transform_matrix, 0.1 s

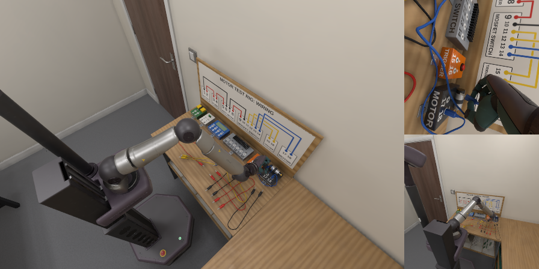R 697 -350 913, 56 -59 -58, 72 69 0, 1, tips 19 35 106, 18 57 108, 7 45 63, -10 43 56, -22 42 50. Base. Camera 174 -523 1862, 33 50 -80, 78 -62 -7
matrix: -0.398 0.724 0.563 0.697 0.418 0.689 -0.592 -0.350 -0.817 0.000 -0.577 0.913; gripper: 0.001; thumb: 0.019 0.035 0.106; index: 0.018 0.057 0.108; middle: 0.007 0.045 0.063; ring: -0.010 0.043 0.056; little: -0.022 0.042 0.050
base: 0.000 0.000 0.000

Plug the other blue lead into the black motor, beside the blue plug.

matrix: -0.395 0.626 0.672 0.701 0.312 0.780 -0.543 -0.369 -0.864 -0.005 -0.503 0.904; gripper: 0.000; thumb: 0.019 0.047 0.100; index: 0.022 0.045 0.101
base: 0.000 0.000 -0.001
